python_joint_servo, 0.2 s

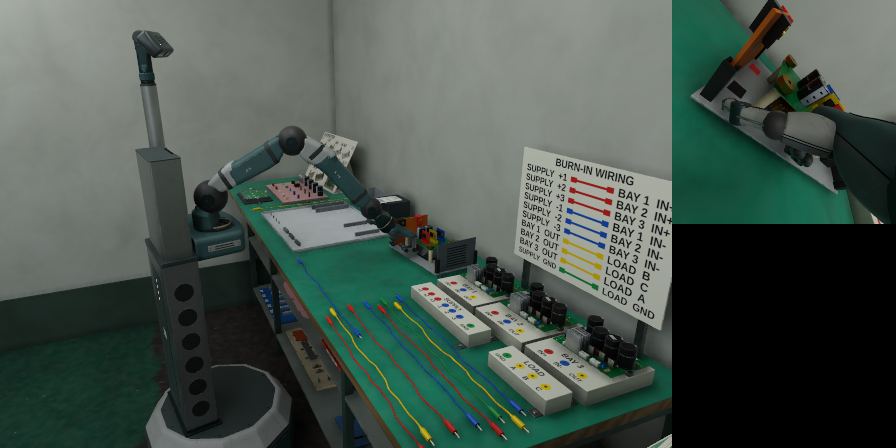R joints 28 52 88 -3 -13, 662 -316 806, 4 -17 -98, 95 -31 10, 0, tips 104 27 80, 21 31 68, 6 34 72. Torso joints 581. Base. Camera -383 -1646 1527, 46 82 -33, 87 -50 -3
arm.servo_j([0.494, 0.900, 1.533, -0.044, -0.220])
arm.gripper.move(0.000)
arm.move_thumb(0.104, 0.027, 0.080)
arm.move_index(0.021, 0.031, 0.068)
arm.move_middle(0.006, 0.034, 0.072)
torso.move(0.581)
base.move(0.000, 0.000, 0.000)

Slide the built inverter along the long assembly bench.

arm.servo_j([0.496, 0.933, 1.461, -0.013, -0.224])
arm.move_index(0.021, 0.032, 0.070)
arm.move_middle(0.006, 0.037, 0.076)
base.move(0.000, 0.000, 0.001)
